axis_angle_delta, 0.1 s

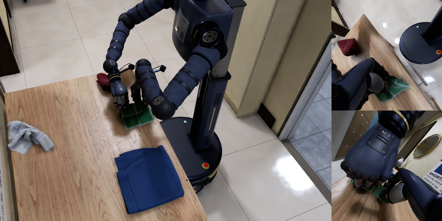R 411 110 874, -9 49 -87, -4 87 50, 0, tips 15 38 124, 21 51 126, 4 52 124, -13 47 122, -28 49 109. L 318 103 874, 1 54 -84, -9 84 53, 0, tips 13 -36 124, 18 -52 125, 2 -50 126, -13 -48 122, -28 -49 109. Base. Camera 628 1166 2046, -25 -62 -74, -95 31 6

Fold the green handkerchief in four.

right position: 0.2 -1.8 -1.4; thumb: 0.4 3.0 -1.5; index: -0.3 -2.1 -1.0; middle: 0.1 -0.6 -0.3; ring: 0.0 0.0 0.0; little: 0.0 0.1 0.0
left position: 0.1 -1.8 -1.3; rotation: -0.83 -0.50 -0.23 0.2; thumb: 0.5 -3.3 -1.6; index: 0.1 1.8 -0.8; middle: 0.3 1.1 -0.6; ring: 0.0 0.1 0.0; little: 0.0 -0.1 0.0
